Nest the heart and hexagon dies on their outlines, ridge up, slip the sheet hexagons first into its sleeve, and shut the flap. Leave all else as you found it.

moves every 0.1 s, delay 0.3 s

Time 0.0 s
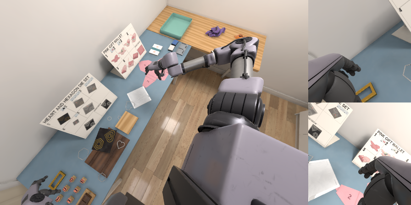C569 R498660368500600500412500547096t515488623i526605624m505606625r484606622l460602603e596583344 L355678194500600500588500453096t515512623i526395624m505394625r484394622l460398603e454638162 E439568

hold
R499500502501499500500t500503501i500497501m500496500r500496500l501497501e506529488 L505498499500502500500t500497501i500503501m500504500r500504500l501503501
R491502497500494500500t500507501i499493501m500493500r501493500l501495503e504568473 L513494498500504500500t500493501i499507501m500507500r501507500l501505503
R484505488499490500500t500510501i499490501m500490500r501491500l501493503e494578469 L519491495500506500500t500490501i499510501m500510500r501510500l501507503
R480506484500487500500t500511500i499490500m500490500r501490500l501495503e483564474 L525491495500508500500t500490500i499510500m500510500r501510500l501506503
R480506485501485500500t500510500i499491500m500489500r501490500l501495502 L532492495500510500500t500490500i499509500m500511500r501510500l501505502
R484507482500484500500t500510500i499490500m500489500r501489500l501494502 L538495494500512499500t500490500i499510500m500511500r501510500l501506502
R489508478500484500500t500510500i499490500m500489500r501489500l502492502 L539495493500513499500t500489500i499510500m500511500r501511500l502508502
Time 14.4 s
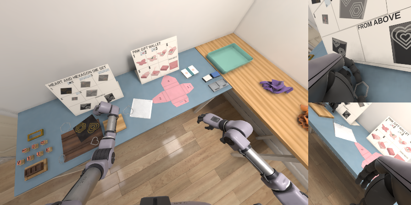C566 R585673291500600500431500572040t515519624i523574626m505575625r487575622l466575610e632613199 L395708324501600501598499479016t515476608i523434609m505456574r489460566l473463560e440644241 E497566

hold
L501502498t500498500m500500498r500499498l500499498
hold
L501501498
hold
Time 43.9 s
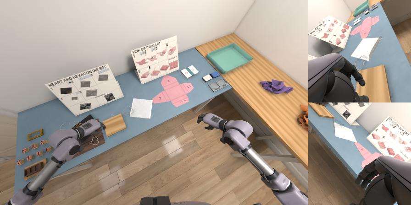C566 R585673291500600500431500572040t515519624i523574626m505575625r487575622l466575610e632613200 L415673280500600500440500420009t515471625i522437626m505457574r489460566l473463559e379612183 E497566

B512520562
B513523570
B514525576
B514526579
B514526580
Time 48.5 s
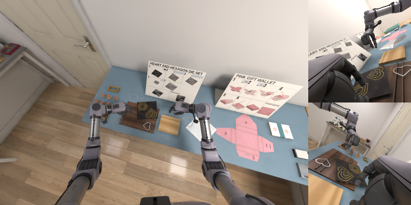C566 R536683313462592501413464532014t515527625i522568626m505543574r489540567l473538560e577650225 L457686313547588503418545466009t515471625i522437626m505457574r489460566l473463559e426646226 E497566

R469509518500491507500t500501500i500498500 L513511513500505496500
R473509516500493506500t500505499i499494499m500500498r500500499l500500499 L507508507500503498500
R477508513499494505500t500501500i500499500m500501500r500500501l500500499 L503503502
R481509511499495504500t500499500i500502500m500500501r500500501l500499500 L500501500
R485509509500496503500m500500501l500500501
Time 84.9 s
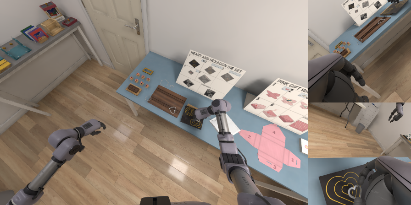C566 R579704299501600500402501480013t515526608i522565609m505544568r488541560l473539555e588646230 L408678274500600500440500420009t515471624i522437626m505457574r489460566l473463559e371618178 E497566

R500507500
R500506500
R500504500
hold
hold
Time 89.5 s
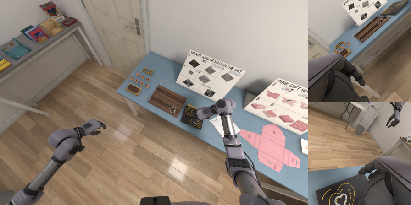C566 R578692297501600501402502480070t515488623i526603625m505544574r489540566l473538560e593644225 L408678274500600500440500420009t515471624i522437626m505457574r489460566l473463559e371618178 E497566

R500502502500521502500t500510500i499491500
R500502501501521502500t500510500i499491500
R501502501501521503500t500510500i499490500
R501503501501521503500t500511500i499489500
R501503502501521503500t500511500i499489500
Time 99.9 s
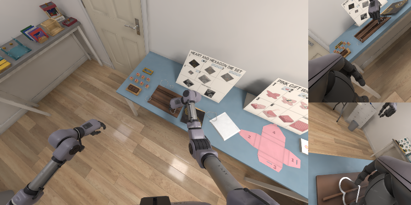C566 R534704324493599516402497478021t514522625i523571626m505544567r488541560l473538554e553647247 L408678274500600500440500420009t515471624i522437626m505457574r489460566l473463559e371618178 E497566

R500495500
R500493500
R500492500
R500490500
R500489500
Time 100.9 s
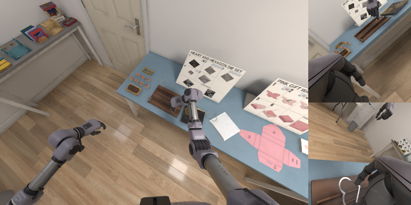C566 R534697324493599516402497478021t514522625i523571626m505544567r488542559l473539553e553647246 L408678274500600500440500420009t515471624i522437626m505457574r489460566l473463559e371618178 E497566

hold
hold
R500500500500502500500
R500500500500505500500
R500501500500509500500
R500501500500513500500
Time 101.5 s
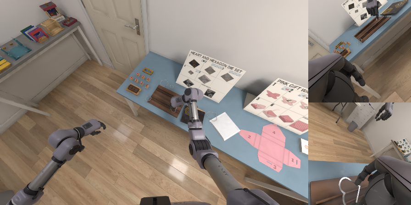C566 R534696324493599516402497478021t514522625i523571626m505544567r488542559l473539553e553647246 L408678274500600500440500420009t515471624i522437626m505457574r489460566l473463559e371618178 E497566

R499501500500516500500
R499501500500518500500
R499501500501519500500
R499500500501519500500
R500501499500518500500
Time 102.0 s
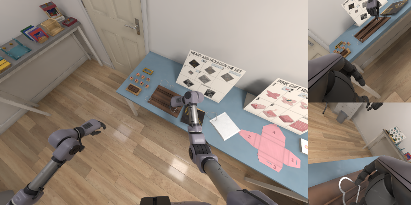C566 R534697324497599516400497500021t514522625i523571626m505544567r488542559l473539553e553649241 L408678274500600500440500420009t515471624i522437626m505457574r489460566l473463559e371618178 E497566

R500501500500518500500
R500501500500519500500
R499500500500518500500
R499501500500518499500
R500501500500518499500
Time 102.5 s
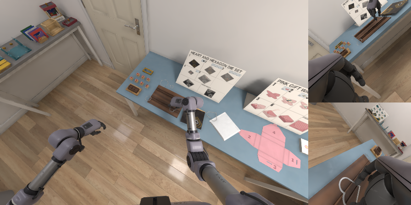C566 R534697324502599517406497533021t514522625i523571626m505544567r488542559l473539553e550653232 L408678274500600500440500420009t515471624i522437626m505457574r489460566l473463559e371618178 E497566

R503501498500518500500
R507500495501519500500
R514501491500519500500
R520501487500519500500
R530501484500518499500
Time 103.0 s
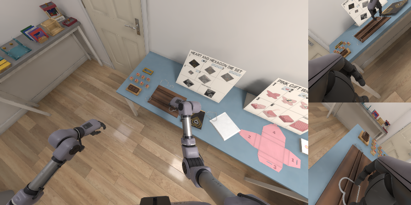C566 R535697324508599514422497562021t514522625i523571626m505544567r488542559l473539553e544655225 L408678275500600500440500420009t515471624i522437626m505457574r489460566l473463559e371618178 E497566

R536502480500518499500
R541502476500519499500
R543501474500518500500
R543501474500516500500
R544501475500515500500
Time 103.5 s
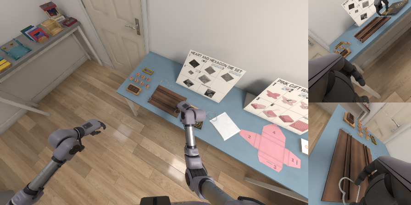C566 R549698315512599511448497585021t514522625i523571626m505544567r488542559l473539553e547657213 L408678275500600500440500420009t515471624i522437626m505457574r489460566l473463559e371618178 E497566

R542501475500512499500
R538501478500507499500
R533501481500504500500
R526501485
R518501489
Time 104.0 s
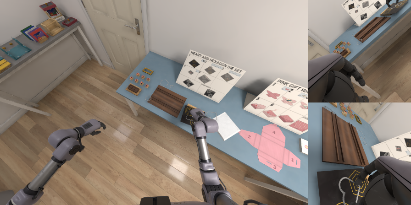C566 R571698302515599508471497596021t514522625i523571626m505544567r488542559l473539553e565656197 L408678275500600500440500420009t515471624i522437626m505457574r489460566l473463559e371618178 E497566

R511502493
R505504497
R502507499
R500508500
R500506500
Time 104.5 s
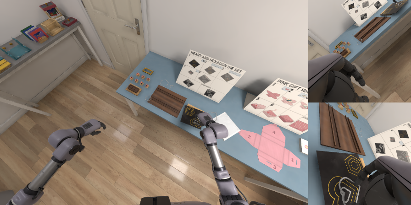C566 R582699296515599507473497596021t514522625i523571626m505544567r488542559l473539553e581651189 L408678274500600500440500420009t515471624i522437626m505457574r489460566l473463559e371618178 E497566

R500503500
hold
hold
R500504500500500499500
R500507500
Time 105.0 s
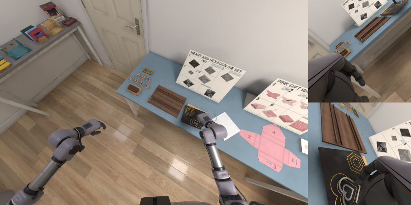C566 R582702296515599507473497596021t514522625i523571626m505544567r488542559l473539553e581651189 L408678274500600500440500420009t515471624i522437626m505457574r489460566l473463559e371618178 E497566

R499507500
R500505500
R500503500
hold
hold
hold
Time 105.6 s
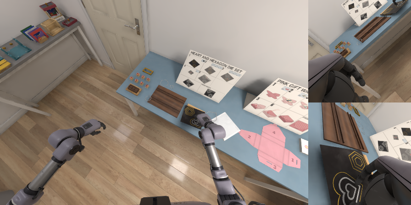C566 R582704296516598507473497596021t514522625i523571626m505544567r488542559l473539553e579652189 L408678274500600500440500420009t515471624i522437626m505457574r489460566l473463559e371618178 E497566

hold
R501501500t501504499i500496499m500500501r500499501l500499502
Rt501500500i500500499m500500505r500499504l500499504
Rt500497500i500503500m500500506r500499506l500499505
R500501499t500497500i500503500m500500506r500499505l500499504
Rt500496500
hold
R500499500t500497500
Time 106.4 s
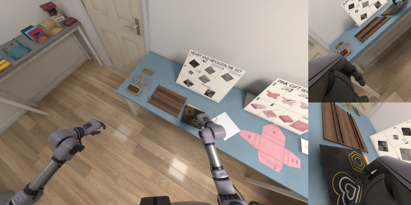C566 R582704296516599507473497596022t515521624i523573625m505543572r489540564l473538558e579652189 L408678275500600500440500420009t515471624i522437626m505457574r489460566l473463559e371618178 E497566

R500495500
R500484500
R500475500500501500500t500501500
R500473500
R500477500
R500488500
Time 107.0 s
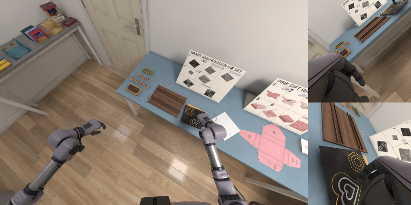C566 R582701296516598507473497596027t515517624i523574625m505543574r489540566l473537559e580651189 L408678274500600500440500420009t515471624i522437626m505457574r489460566l473463559e371618178 E497566

hold
hold
R517496507498507503500t500498500i500502500
R535494513496515507500t500494500i500506500
R547496518495520509500t500491500i501509500
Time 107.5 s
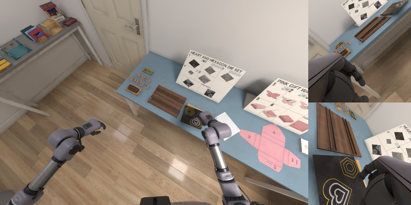C566 R582692296516598507474497597026t515518624i523574625m505543574r489540566l473537559e584650189 L408678274500600500440500420009t515471624i522437626m505457574r489460566l473463559e371618178 E497566

R546502517496521509500t500489500i501510500
R545507516497521510500t500491500i501509500
R546510516498521510500
R544515515499519509500i500502500
R540519513499518508500
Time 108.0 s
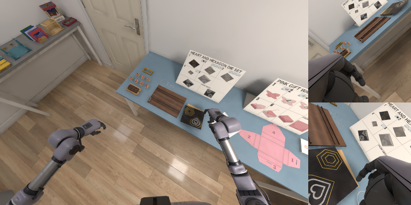C566 R598692301505600498499502600039t515510624i524583625m505543574r489540566l473537559e599643197 L408678274500600500440500420009t515471624i522437626m505457574r489460566l473463559e371618178 E497566

R525514507500511505500
R509505502500504501500
hold
hold
hold
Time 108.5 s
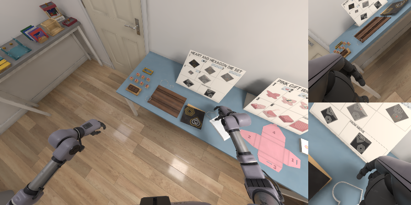C566 R618699308488599496529507595047t515504624i524588625m505543574r489540566l473537559e606639206 L408678275500600500440500420009t515471624i522437626m505457574r489460566l473463559e371618178 E497566

hold
R500502500
R500504500500499500500
R500504500
hold
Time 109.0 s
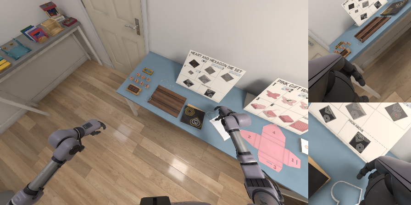C566 R618699308488599496530507595047t515504624i524588625m505543574r489540566l473537559e606639206 L408678274500600500440500420009t515471624i522437626m505457574r489460566l473463559e371618178 E497566

hold
hold
R500508499500500501500
R501517498500501502500
R501518498
R501513499
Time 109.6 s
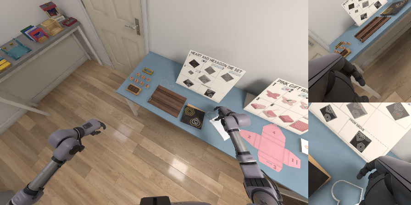C566 R618700308488599496529507596047t515504624i524588625m505543574r489540566l473537559e606639206 L408678274500600500440500420009t515471624i522437626m505457574r489460566l473463559e371618178 E497566

R501509499
R500507499
R500504500
hold
hold
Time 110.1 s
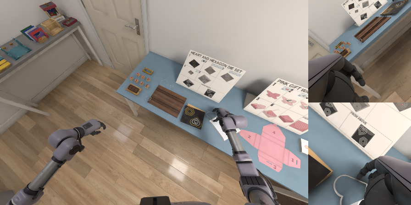C566 R618707307486599496529508595047t515504624i524588625m505543574r489540566l473537559e602641207 L408678275500600500440500420009t515471624i522437626m505457574r489460566l473463559e371618178 E497566

Rt501502500i500497500
Rt500505500i499494500
hold
Rt500505500i499494500
R499502498t500505500i499494500
hold
Rt500504500i499495500
Rt500504500i500499500
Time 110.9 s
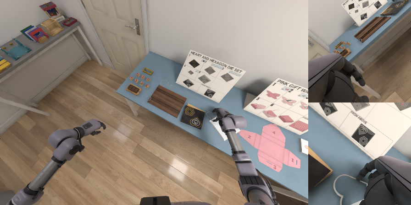C566 R618708308487599497529507595043t515506624i524584625m505543574r489540566l473537559e602642207 L408678275500600500440500420009t515471624i522437626m505457574r489460566l473463559e371618178 E497566

Rt500503500i500496500m500500499
Rt500505500i499493500m500500497r500500497l500501498
Rl500500497
Rm500500497r500500497
Rm500500497r500500497l500500498
hold
R500501499m500500497r500501498l500501498
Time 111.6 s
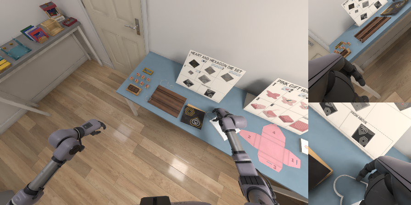C566 R618708308487599497530507595040t515508624i524582626m505543572r489540563l473538557e602642207 L408678275500600500440500420009t515471624i522437626m505457574r489460566l473463559e371618178 E497566

hold
R500500499
R500499499
R499498499m500501499r500501499l500501499
hold
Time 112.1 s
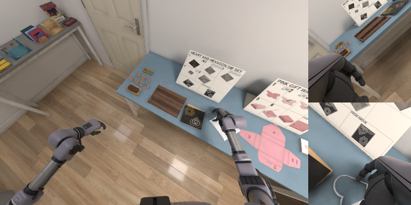C566 R618708308487599497530507595040t515508624i524582626m505543567r488541560l473538554e602642207 L408678275500600500440500420009t515471624i522437626m505457574r489460566l473463559e371618178 E497566

R500498500
R500497500
R500495501
R500493501
R500491501
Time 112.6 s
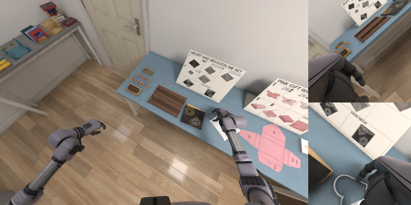C566 R618707307487599496529508595040t514508624i524581626m505544566r488542559l472539553e603641207 L408678274500600500440500420009t515471624i522437626m505457574r489460566l473463559e371618178 E497566

R500490500
R500490500
R500491500
R500493501
R500496501
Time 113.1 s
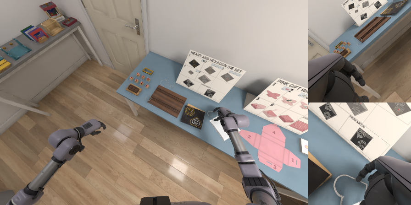C566 R618703308487599496530508595040t514508624i524581626m505544566r488542559l472539553e605640206 L408678274500600500440500420009t515471624i522437626m505457574r489460566l473463559e371618178 E497566

R500497501
hold
R500499500
hold
hold
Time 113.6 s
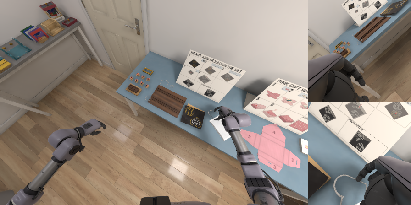C566 R618700308487599496530508595040t514508624i524581626m505544566r488542559l472539553e606639206 L408678274500600500440500420009t515471624i522437626m505457574r489460566l473463559e371618178 E497566

R500489500501498500500
R500479500501495500500
R501483500501491501500
R500493500501487502500
R500499500502485502500
R500500500502483501500
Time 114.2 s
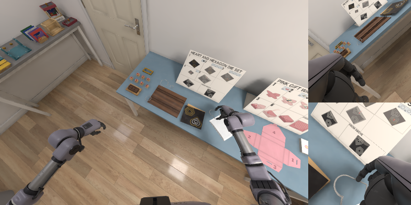C566 R618694308487599497525507597040t514508624i524581626m505544566r488542559l472539553e610636205 L408678274500600500440500420009t515471624i522437626m505457574r489460566l473463559e371618178 E497566

R501500500502483502500
R500500500502482502500
R497500499502483502500
R493500497501486502500
R486500495501490502500
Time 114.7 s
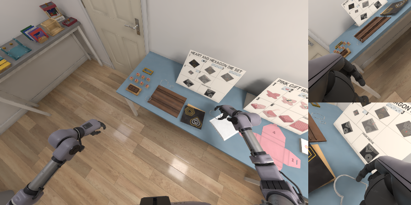C566 R618694308485599496496504600040t514508624i524581626m505544566r488542559l472539553e616630206 L408678274500600500440500420009t515471624i522437626m505457574r489460566l473463559e371618178 E497566

R480500493501493501500
R472500490
R466500488
R462500486
R460500485
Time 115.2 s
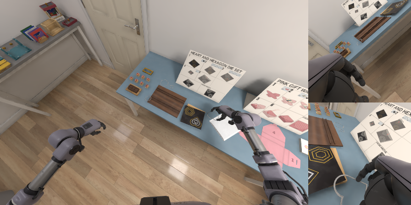C566 R611694305484599495476501597040t514508624i524581626m505544566r488542559l472539553e617628206 L408678274500600500440500420009t515471624i522437626m505457574r489460566l473463559e371618178 E497566

R461500486
R463501487
R470503489
R476506492
R483511494
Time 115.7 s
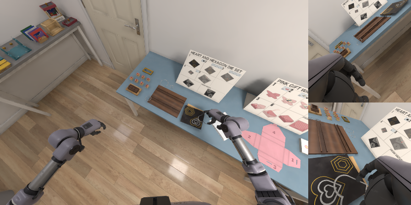C566 R591694298484599495476501597040t514508624i524581626m505544566r488542559l472539553e611634197 L408678274500600500440500420009t515471624i522437626m505457574r489460566l473463559e371618178 E497566

R489515496
R495514498499499500500
R499511500
R500508501
R500506500
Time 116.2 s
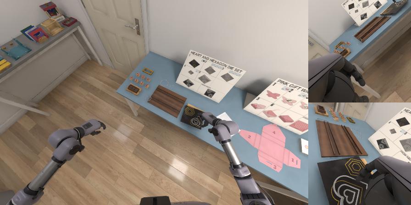C566 R582699295484599495476501597040t514508624i524581626m505544566r488542559l472539553e600642193 L408678274500600500440500420009t515471624i522437626m505457574r489460566l473463559e371618178 E497566

hold
hold
hold
R500504501501500500500
R500508501
R500509501
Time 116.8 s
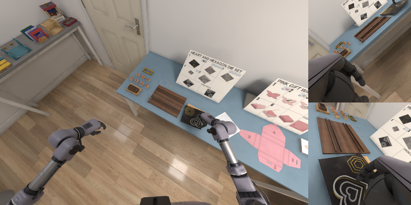C566 R581702295484599494476502597041t514507624i524581626m505544566r488542559l472539553e597644194 L408678274500600500440500420009t515471624i522437626m505457574r489460566l473463559e371618178 E497566

R500507500
hold
hold
Rt501506500
Rt500506500i499495499
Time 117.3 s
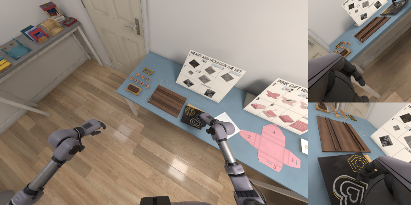C566 R581705295484599495475501597041t514507624i524582626m505544566r488542559l472539553e595645194 L408678275500600500440500420009t515471624i522437626m505457574r489460566l473463559e371618178 E497566

Ri499495499
hold
R500501500t500505500i500497500
Rt500501500i500501500m500499502r500499501l500499502
R500501500t500496500i501510501m500499505r500499504l500499504
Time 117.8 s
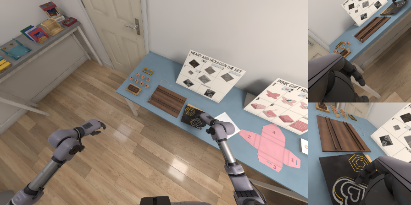C566 R582705295484599495475501597030t515514624i523573625m505544566r488542559l472539553e595645194 L408678274500600500440500420009t515471624i522437626m505457574r489460566l473463559e371618178 E497566

Rt500492500i501514501m500499507r500498507l500499506
Rt500491500i501512500r500499505l500499504
Rt500492500r500500503
Rt499494500
Ri500501500
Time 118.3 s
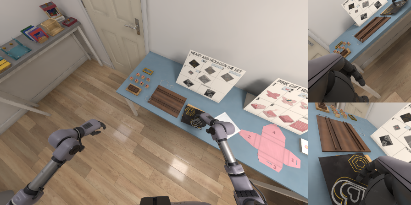C566 R582705295484599495476501597038t515510624i524583626m505543573r489540565l473538558e595645194 L408678275500600500440500420009t515471624i522437626m505457574r489460566l473463559e371618178 E497566

R500500499
R500498499t500499500
R500495500
R500484501t500502500
R500475500t500503500
R500473499
